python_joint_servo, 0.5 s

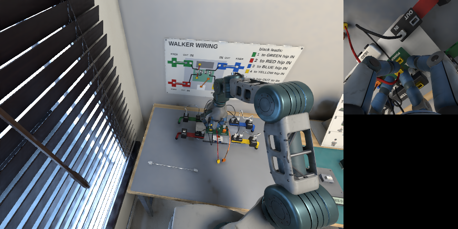R joints 45 -69 40 86 0 53 22, 588 65 119, 0 0 -100, 100 4 0, 2, tips 0 -14 156, 29 0 158, 0 7 157, -29 0 159. Torso joints 578. Base. Camera 17 178 806, 65 13 -75, 19 -98 0
arm.servo_j([0.781, -1.198, 0.707, 1.506, -0.004, 0.929, 0.376])
arm.gripper.move(0.002)
arm.move_thumb(0.000, -0.014, 0.156)
arm.move_index(0.029, 0.000, 0.158)
arm.move_middle(0.000, 0.007, 0.157)
arm.move_ring(-0.029, 0.000, 0.159)
torso.move(0.578)
base.move(0.000, 0.000, 0.000)

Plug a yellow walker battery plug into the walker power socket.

arm.servo_j([0.846, -1.287, 0.732, 1.509, 0.023, 0.868, 0.371])
arm.gripper.move(0.000)
arm.move_thumb(0.000, 0.005, 0.145)
arm.move_index(0.029, 0.000, 0.159)
arm.move_middle(0.000, -0.026, 0.131)
